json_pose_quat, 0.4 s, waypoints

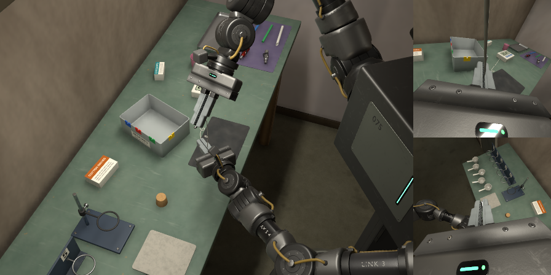R 491 -210 454, 55 49 -68, 67 -75 0, 5. L 437 -388 144, 19 -97 -17, -98 -20 1, 1. Camera 649 418 1169, -18 -62 -77, -96 28 0
{"right": {"position": [0.491, -0.210, 0.454], "rotation": [0.141, -0.857, -0.327, -0.373], "gripper": 0.005}, "left": {"position": [0.437, -0.388, 0.144], "rotation": [0.408, 0.594, -0.484, 0.496], "gripper": 0.001}}

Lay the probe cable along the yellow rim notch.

{"right": {"gripper": 0.004}, "left": {"position": [0.438, -0.388, 0.142], "gripper": 0.008}}
